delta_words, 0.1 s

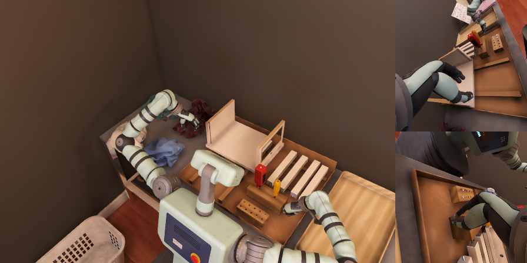R 299 1292 767, 1 97 26, -99 -2 14, 4, tips 13 27 105, 13 49 106, 5 38 54. L -134 1035 1106, 0 100 0, -100 0 10, 34, tips 13 -16 104, 17 -62 105, 3 -63 105. Base. Camera 1373, -6 69 72, 100 9 0

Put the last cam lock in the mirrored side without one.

R right 2 up 7 away 5 tipnear 1 cw 2 tipleft 1 close 4t501508498i501492498m500500500 L right 0 tipaway 0t499500500m500500500 B500500500
